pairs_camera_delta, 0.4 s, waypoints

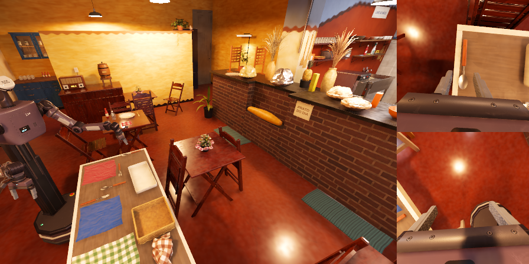R -1116 420 1103, 1 96 29, -100 2 -2, 110. L -724 104 1720, 29 75 59, 46 43 -78, 44. Base. Camera 1065, -1 -87 -49

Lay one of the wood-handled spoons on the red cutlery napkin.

R: position x=+0 y=+38 z=+22 | L: position x=+1 y=+42 z=+24 | base forward=+0 left=+0 turn_left=+0.0
